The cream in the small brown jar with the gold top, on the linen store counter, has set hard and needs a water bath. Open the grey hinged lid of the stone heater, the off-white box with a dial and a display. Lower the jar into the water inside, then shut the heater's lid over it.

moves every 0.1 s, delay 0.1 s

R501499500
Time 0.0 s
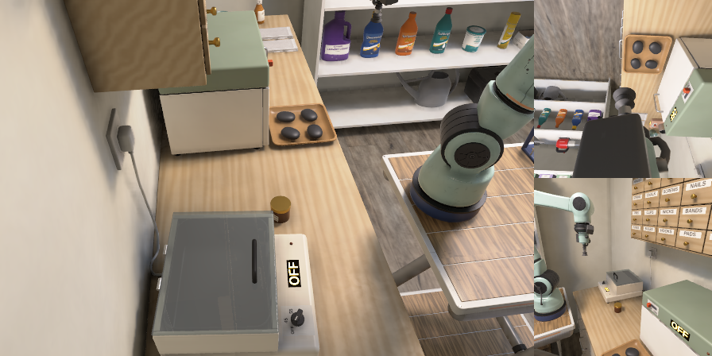C544 R559598475504600509408507461040e638543422

R493504499501500502500
R481511497503501504500
R470518492504501506500
R463521486505501508500
R459522481505501509500
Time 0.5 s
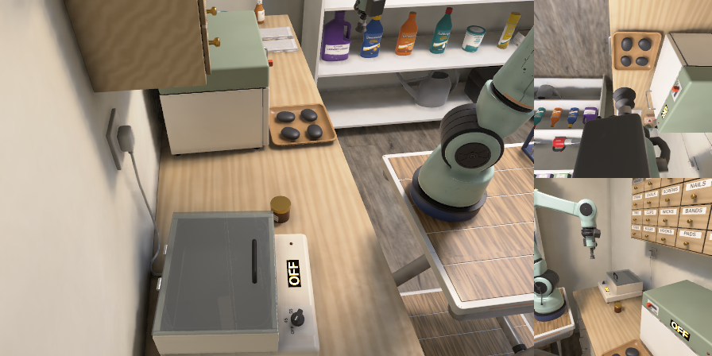C544 R549604473497599514407503462040e634542423

R459522477504500509500
R459522474502500509500
R461520471501500509500
R464519467500500509500
R467519464499501508500
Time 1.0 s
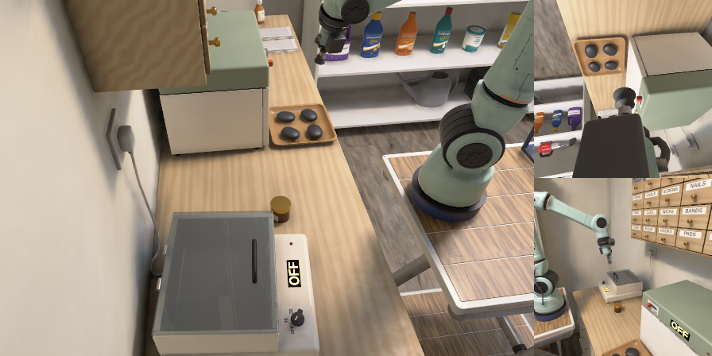C544 R526616459482596519408490463040e623540425

R470520461498501507500
R473520459497500506500
R478519456497500505500
R482519454496500505500
R487520453496500504500
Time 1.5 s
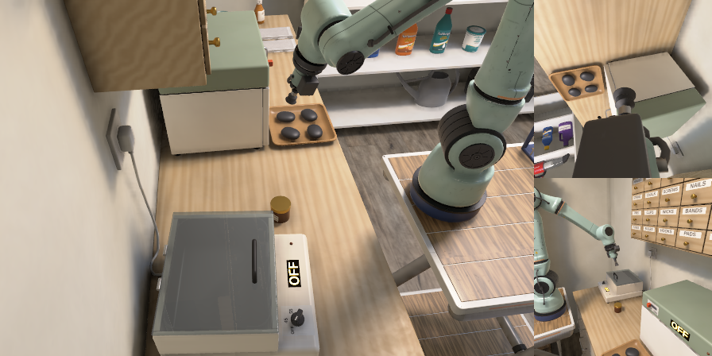C544 R511628437471595515409478464040e611539426

R491521451496500503500
R497521450496500502500
R502521451496500501500
R505522452496501500500
R508523453496501499500
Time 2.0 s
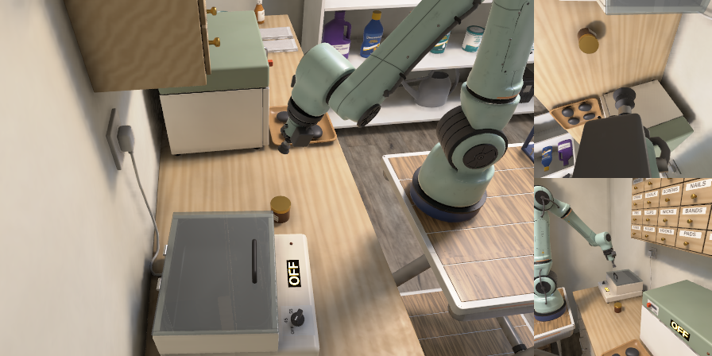C544 R508640410468594509410473467040e601540425

R510524454497501498500
R512526454497501498500
R512528456498502498500
R511530459499503497500
R507529465500504497500
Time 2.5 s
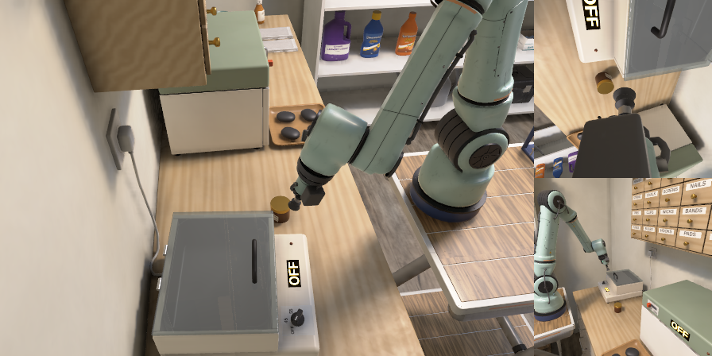C544 R514656383473596506407475471040e585543418

R503527473500505497500
R501518483e477509491
R501507494
R501500500500501500500
hold
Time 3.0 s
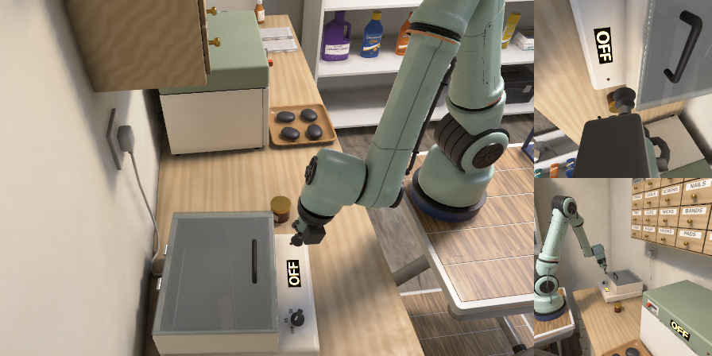C544 R514665375476597508406478475040e575547414

R501499500500500500500
R499506501499499500500
R496517501497499500500
R493526501496499500500
R492531501496499500500
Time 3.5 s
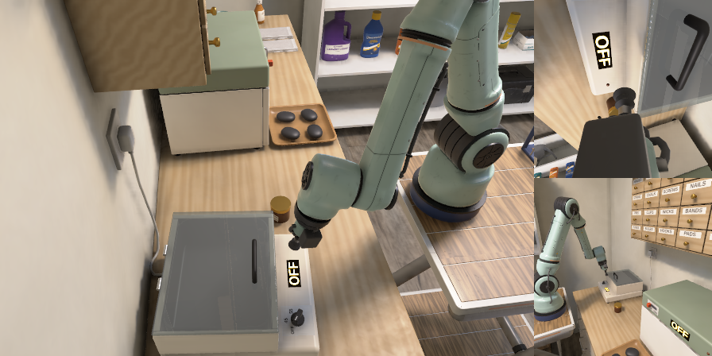C544 R513670375476597505406478476040e572548413

R490529501496499500500
R489523500496499500500
R490514500
R491505500
R494498500
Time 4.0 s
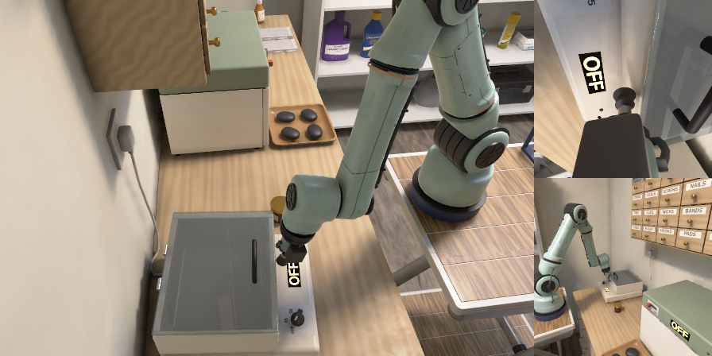C544 R507683375476597500406477476040e562555407

R497493500
R499490500
R498488500
R496486500500500501500
R494485499500500502500
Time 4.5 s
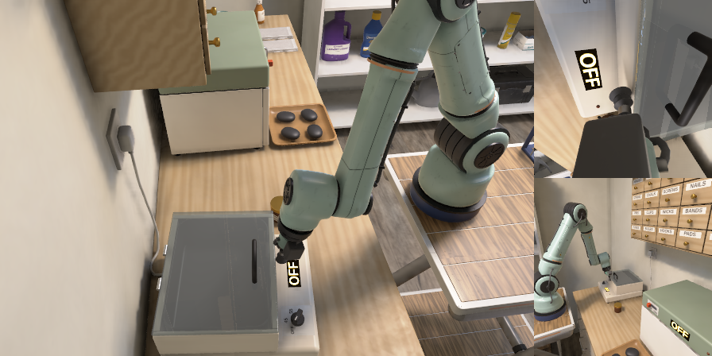C544 R506679375476597499406477475040e562554409

R495482500500500503500
R497476500500500504500
R498479500
R499489500
hold
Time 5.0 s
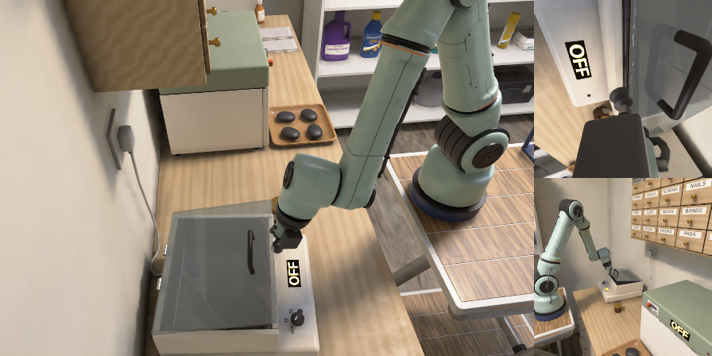C544 R503670375472596499407473475040e567551413

hold
R500497500500500501500
R498488500500500502500
R496478500500500504500
R491470500500500507500
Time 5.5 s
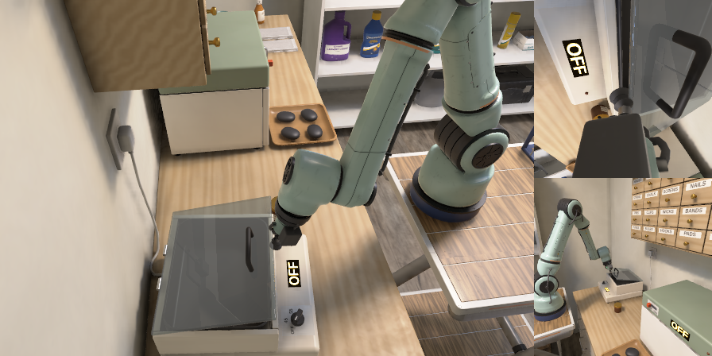C544 R502667375470595499408471475040e568550414

R486465500499500509500
R480461499499500510500
R475460499500500510500
R470462500500500507500
R467465500500500504500
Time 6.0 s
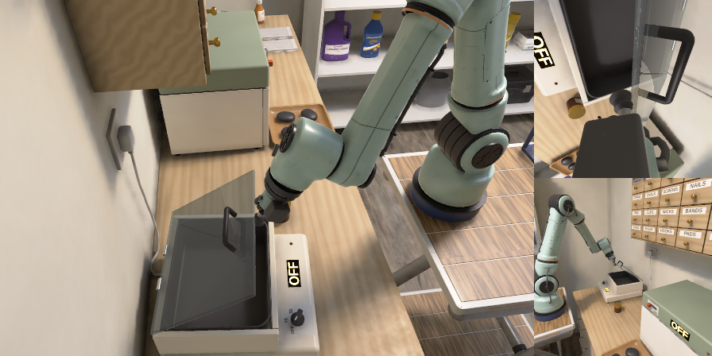C544 R492648375455589499414456475040e578546416

R464468500
R462471499
R459475499
R458479499
R458483499
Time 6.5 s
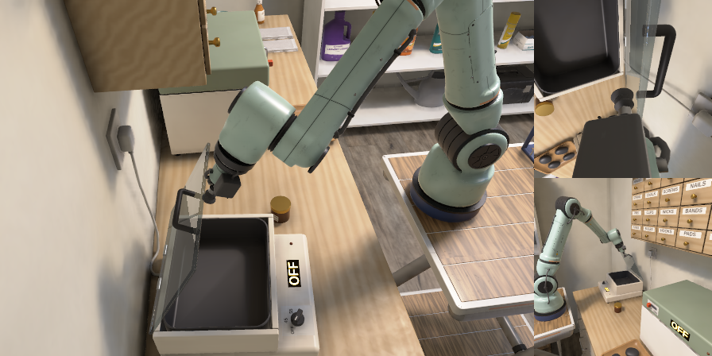C544 R471633374453588499414454475040e570548418

R459487499
R463491499e470517502
R469494499
R476497500
R483499500
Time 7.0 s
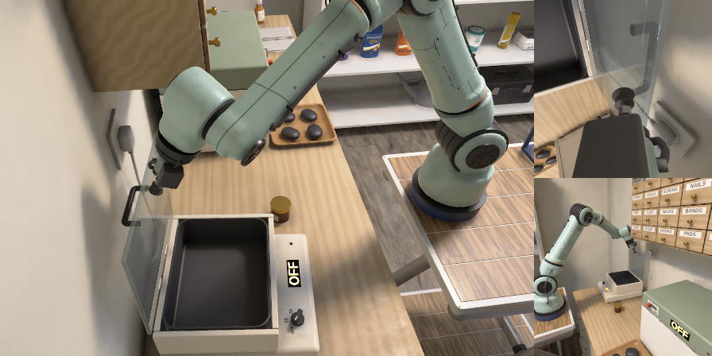C544 R450628374453589499414455476040e554557419

R491499500
hold
hold
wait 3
R503498500
hold
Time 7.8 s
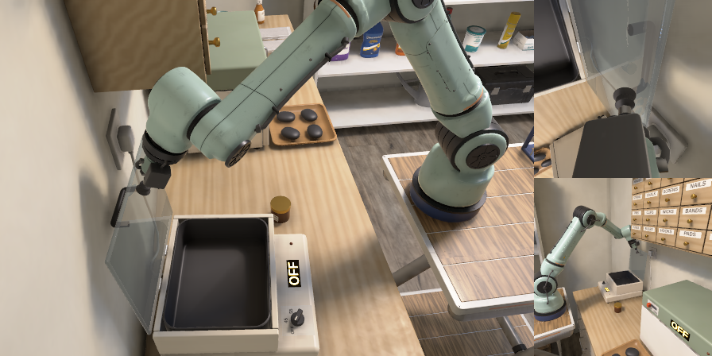C544 R447628374453588499415454475040e551559419

hold
R501498500
hold
R503499501
R514500505499499500500
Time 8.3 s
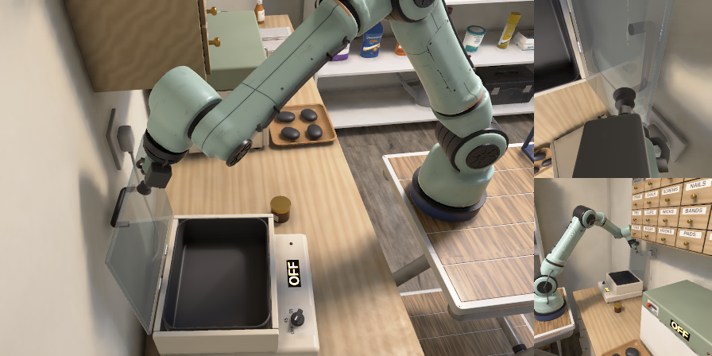C544 R447627374453588499415454475040e551559419

R526501511497498500500
R536503518496498500500
R541508524496499499500
R542511528497499499500
R540514530497500498500
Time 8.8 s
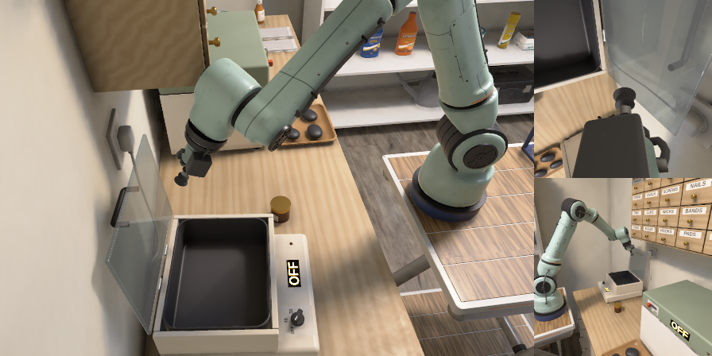C544 R463631383454588493415453476040e564551424

R538517531497501498500
R537519532498502497500
R535521533499503496500
R533523533499503496500
R532525532500504496500
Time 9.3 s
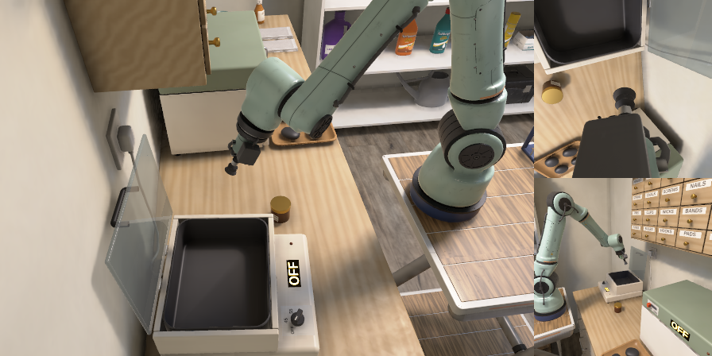C544 R483641400458590490412456481040e579544428

R531526532500505495500
R529528532500505494500
R528530531500505493500
R527532529501505493500
R525534528501506492500
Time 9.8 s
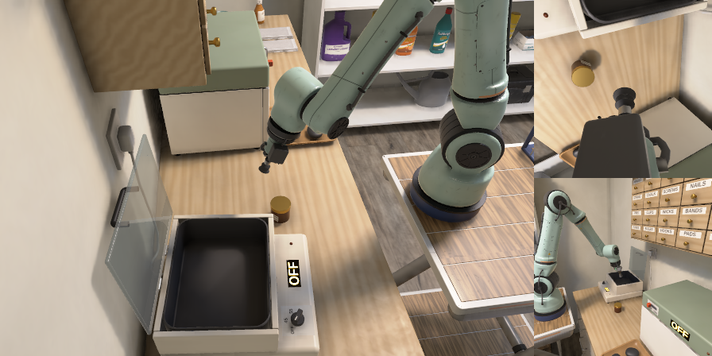C544 R499657418467594493407466489040e582543430

R523537526501506492500
R520538523501505492500
R516534516500504492500
R512528511500503493500
R507516506
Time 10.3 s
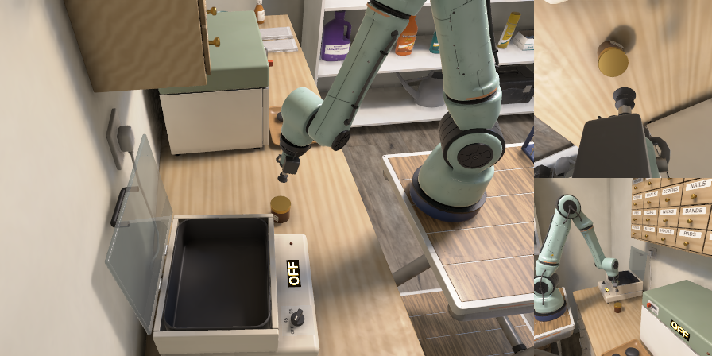C544 R509677430481598496402481498040e571548433

R503504502
hold
hold
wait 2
R499510500501500499500
R498522501502501499500
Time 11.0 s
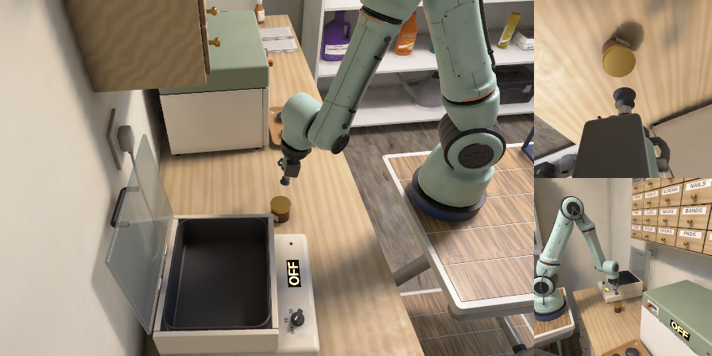C544 R510680431482598497402482498040e567549433

R497529502502501499500
R497530502502500499500
R498528501502500500500
R500524500
R501518500
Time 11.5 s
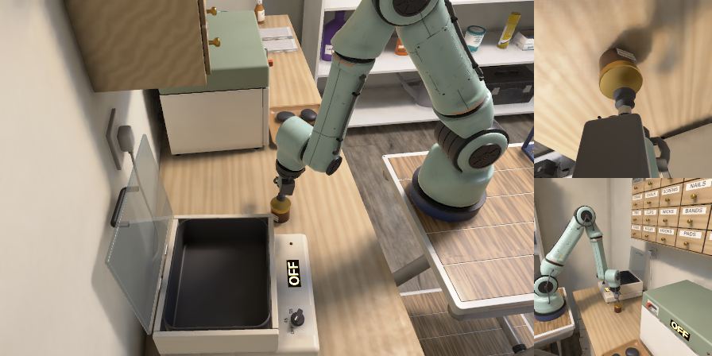C544 R509696432484599501401484498040e552559419

R501512501
R501506501
hold
hold
R501500500500500500460
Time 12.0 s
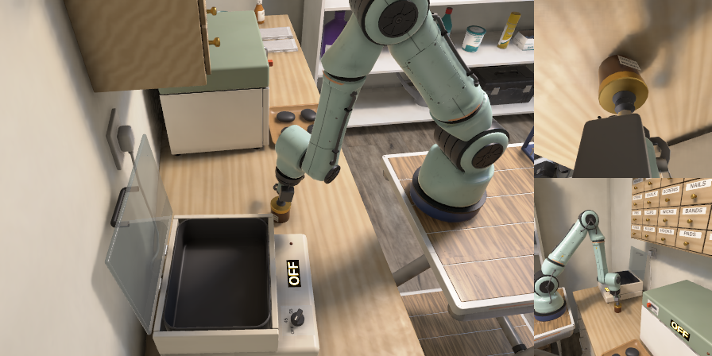C544 R508701432484599501401484499040e546564413

hold
hold
hold
hold
hold
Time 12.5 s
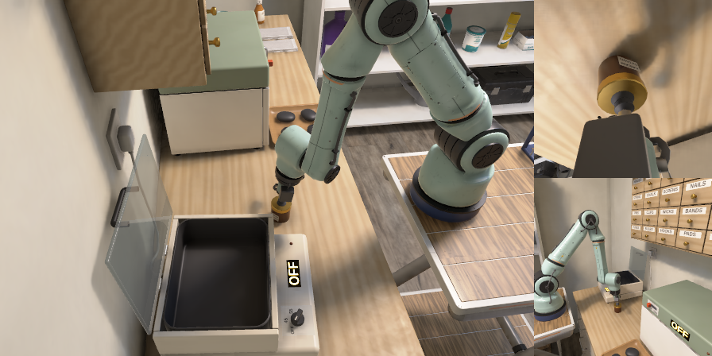C544 R508701432484599501401484499000e546564414

hold
hold
R501486499
R500472499
R499463500500500500500
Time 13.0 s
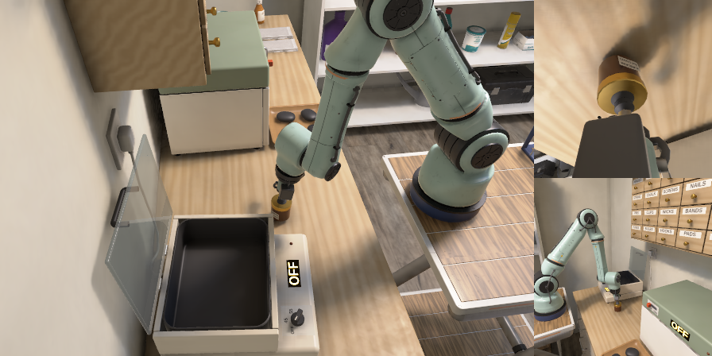C544 R508697432484599501401484499000e548562415

R499462500
R499474501
R500490501
hold
R501499499
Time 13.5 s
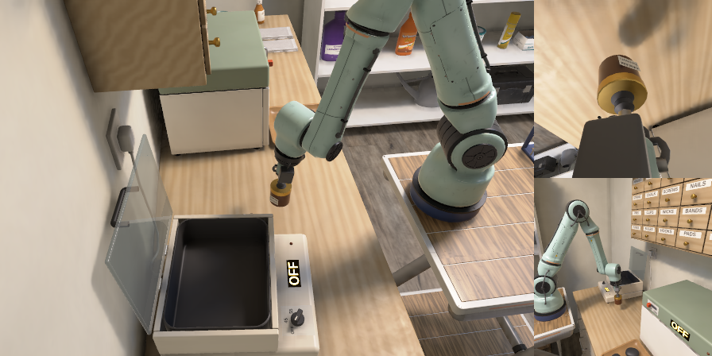C544 R508685432485599501401485499000e561552429

R501497499
R500487497
R498475495500499500500
R496467490500497500500
R493462485500496500500
R489460479500494499500
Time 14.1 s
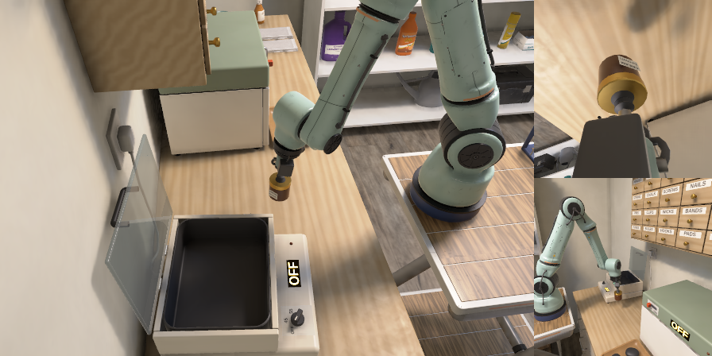C544 R507676429485599500401485497000e568549434

R486461472500492499500
R483466466500492499500
R481471462500491499500
R479479459500490499500
R478486456500490500500
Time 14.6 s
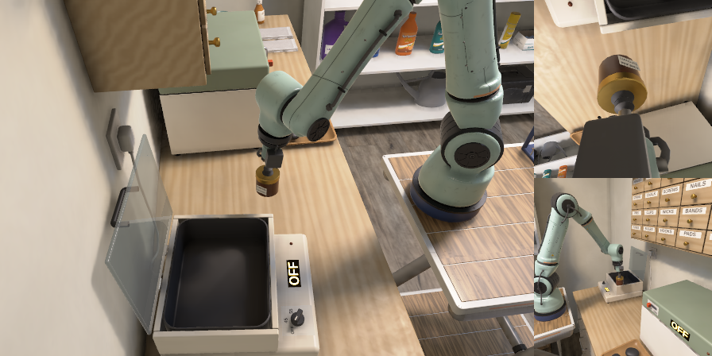C544 R497656411487599499403487481000e572547432

R477495455500491500500
R477502455500492500500
R478512457500492500500
R479520459500493500500
R482528463500494500500
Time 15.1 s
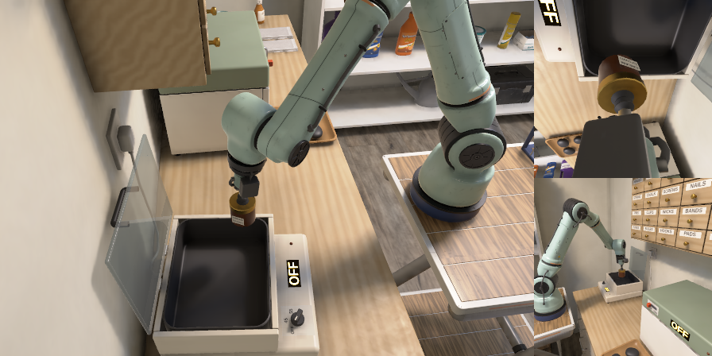C544 R485656389489599497407488466000e559553428

R485534469500495500500e465526487
R489537478500497500500
R493538485499498500500
R497534491
R499528496500499500500
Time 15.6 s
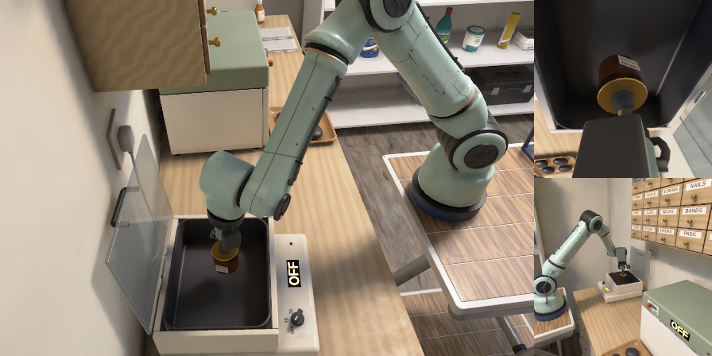C544 R477675374490599496410489459000e542566421

R501520499
R501513500500500500530
R501506500
hold
hold
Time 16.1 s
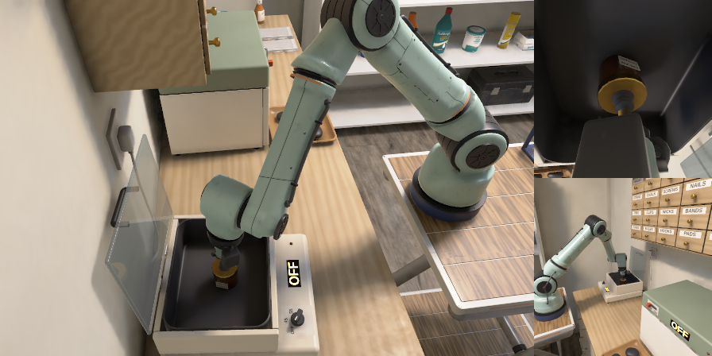C544 R477685373490599496410490458040e537571418

hold
hold
R500492501499500502500
R500484502497500505500
R500479503492500508500
R499478503488500510500
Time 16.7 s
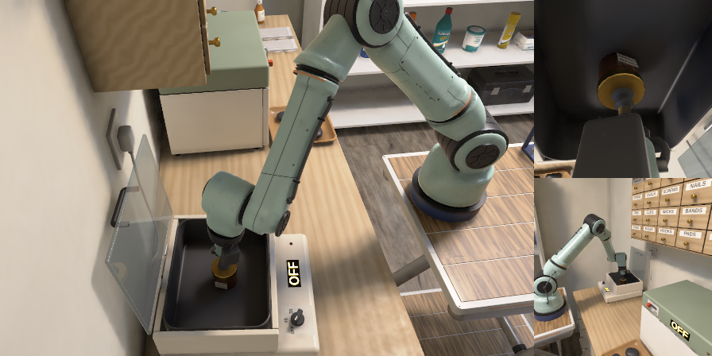C544 R477682373487599494410486458040e539569418

R498478504486501511500
R497477505485501511500
R496475505485500512500
R495474507485501513500
R494473509486502514500
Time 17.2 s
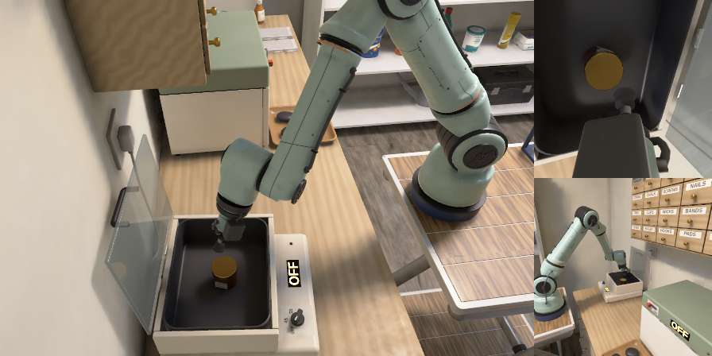C544 R475670375467590470416458466040e550559424

R492471510488502514500
R490469511490502515500
R487468513491503517500
R486468513493505518500
R485468514495506518500
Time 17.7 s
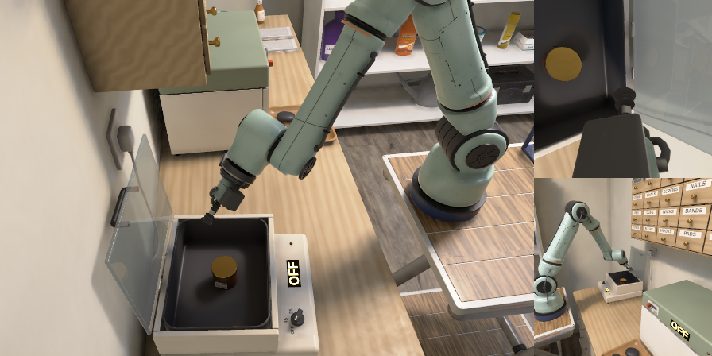C544 R469655381443568454431430481040e561552421

R484469513498508518500
R483472513499509517500
R483475511499510516500
R482477511500511516500
R482480508501512515500
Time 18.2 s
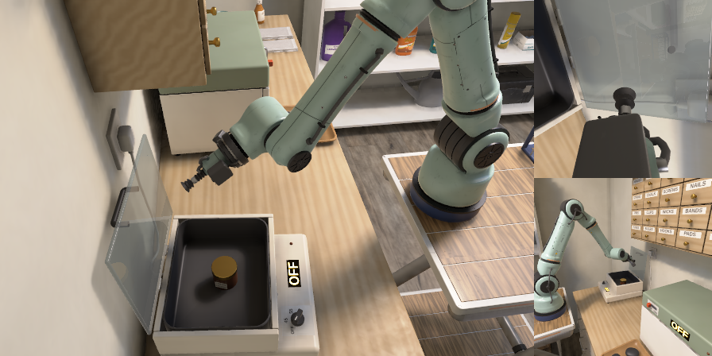C544 R460639389418544462455411494040e566551413

R482482507501514514500
R483485505500515513500
R484488503500515512500
R486491502501513510500
R487494501500511507500
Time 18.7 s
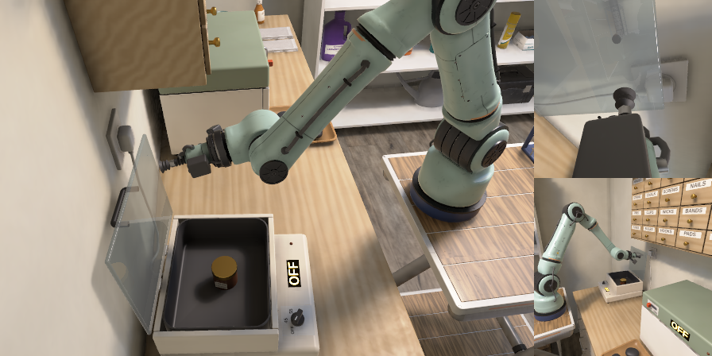C544 R449631392403521485479402501040e564555401

R486497501499507504500
R485499500498503501500
R491499500
R498499500
hold
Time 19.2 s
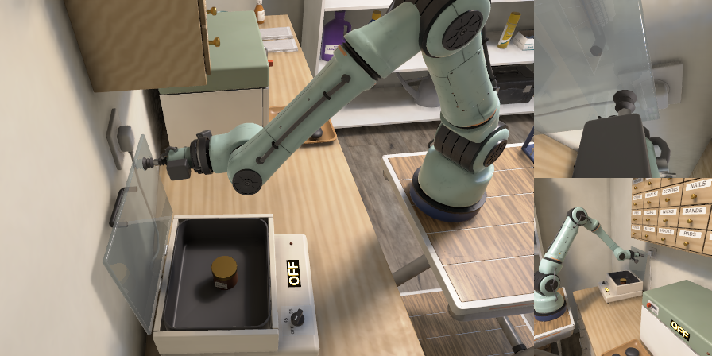C544 R442630392401514496485401504040e560559395

R500498501500500501460
hold
R501499500500500500500
R501499500
hold
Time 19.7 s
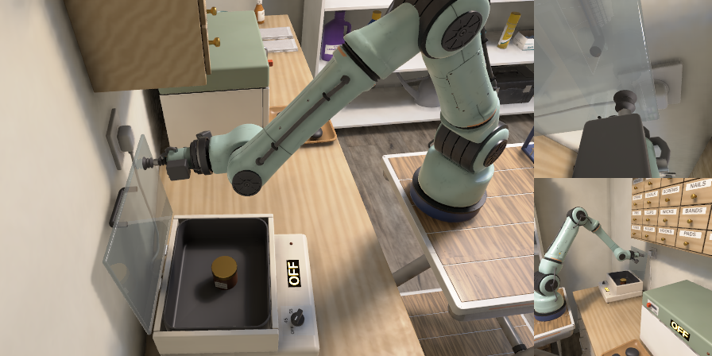C544 R442630392401514496486401504000e559560395

hold
hold
hold
R512498501500500504500
R523498501500500508500
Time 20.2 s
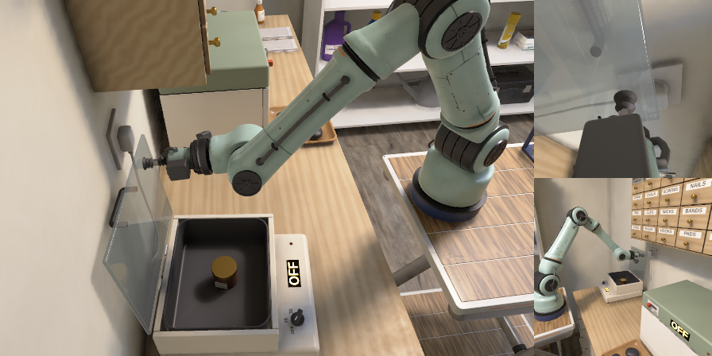C544 R442630392401513496487401504000e559560395

R532500501500500511500e506496502
R536502501500500513500
R535505501500500513500
R531506501499500511500
R524505501499499501500
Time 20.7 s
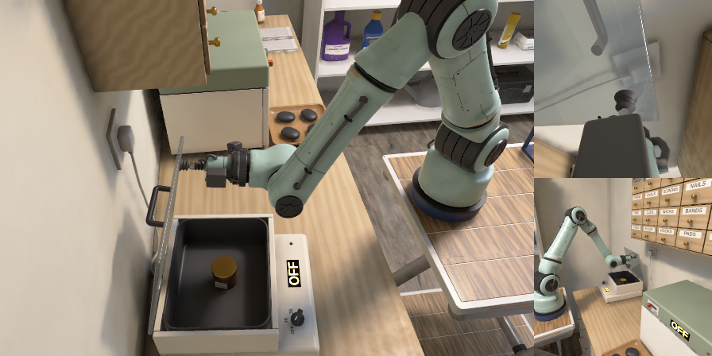C544 R460631393401489496511401505000e561559394

R517504501498499490530
R516503501497498484500
R519504501497497482500
R521506501497497481500
R522509501498497481500
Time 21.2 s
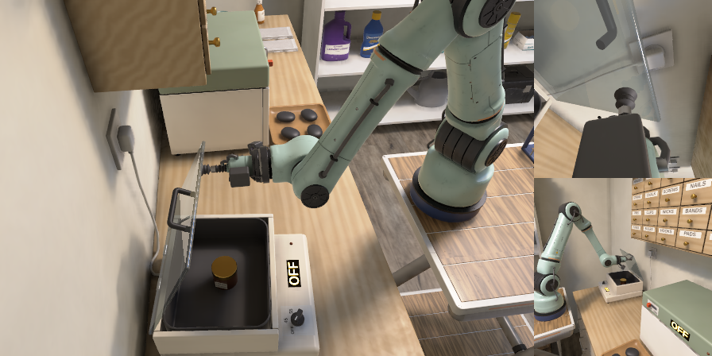C544 R471635393401513492486401510040e572551400

R523510501498497481500
R523511501498497481500
R522513501498497481500
R522514501499497481500
R522515501499497482500
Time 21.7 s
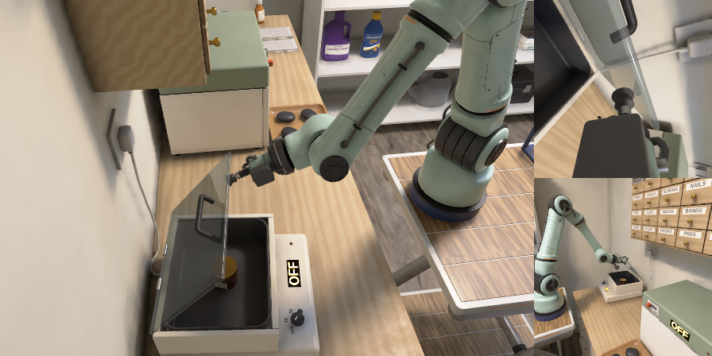C544 R481642393411543486456411512040e581546407

R522517500499497482500
R522519500500497481500
R523521501501497481500
R522522501501497482500
R521523500502497482500
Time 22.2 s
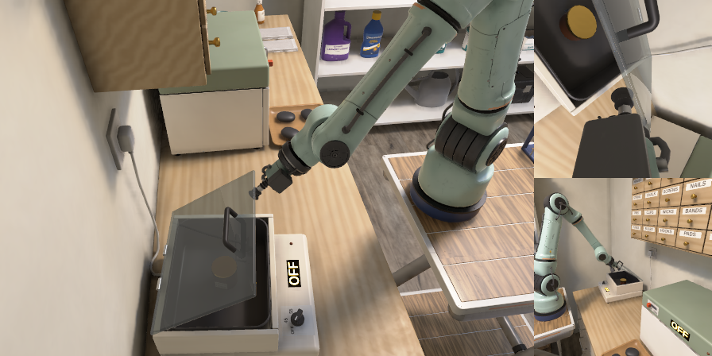C544 R493652393432571482427432508040e585545410

R519525501502497481500
R517527500503497483500
R513531501505498489500
R511534501507499495500
R508532501507499498500
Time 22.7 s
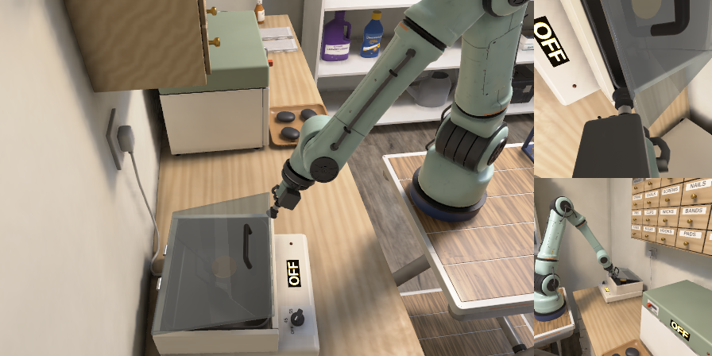C544 R502668393454588485411454501040e579548403

R505525500506498500500
R503518500504499501500
R503512500503499501500
R503507500
R504503500501499500500
